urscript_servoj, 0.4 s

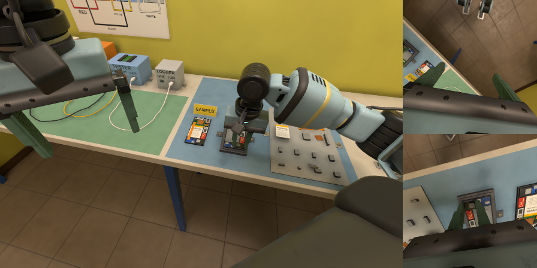R joints 87 54 -56 108 75 -103 85, 486 -304 33, 0 0 -100, 61 79 0, 26. L joints 144 18 -88 98 -64 97 -99, 431 33 263, 0 0 -100, 0 100 0, 110. Torso joints 397. Base. Camera 191 -34 454, 64 -30 -71, -42 -91 0
servoj([1.5099, 0.9370, -0.9797, 1.8864, 1.3092, -1.7920, 1.4880]) # right
rq_move(195) # right
servoj([2.5077, 0.3228, -1.5364, 1.7026, -1.1156, 1.6851, -1.7270]) # left
rq_move(0) # left
set_torso([0.397])
set_base([0.000, 0.000, 0.0000])

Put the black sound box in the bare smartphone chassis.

servoj([1.5024, 0.9376, -0.9808, 1.8843, 1.3036, -1.7835, 1.4922]) # right
rq_move(204) # right
